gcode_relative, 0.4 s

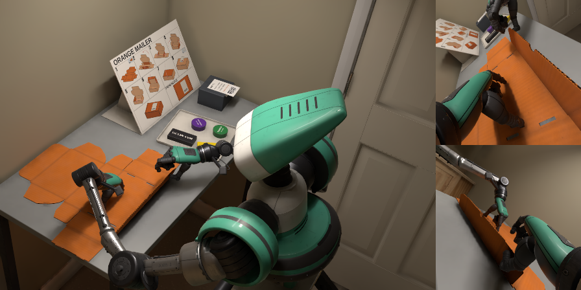R 480 -120 863, 44 47 -76, 53 55 65, 27, tips 14 18 106, 16 76 108, 6 44 74, -10 40 66, -21 39 59. L 567 37 814, 0 0 -100, -5 100 0, 67, tips 19 9 123, 14 -101 124, 6 -44 73, -10 -41 65, -21 -40 58. Base. Camera -243 1056 2158, 32 -70 -64, -86 -50 12

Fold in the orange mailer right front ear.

T1 G91 G1 X21.3 Y-14.5 Z-1.2 A1.2 B-1.9 C15.6 S27.2
T1 M100 (thumb) 1.4 -0.4 0.2
T2 G91 G1 X0.0 Y0.0 Z0.0 A0.0 B0.0 C0.0 S51.8
